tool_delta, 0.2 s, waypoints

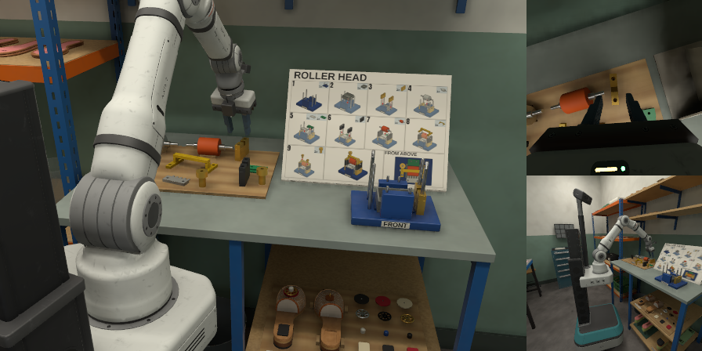R -65 448 1305, 12 94 32, 94 0 -35, 42. Base. Camera 547, 0 41 91, 100 -1 0

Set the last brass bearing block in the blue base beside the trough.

R493500517500500499500 B500500500
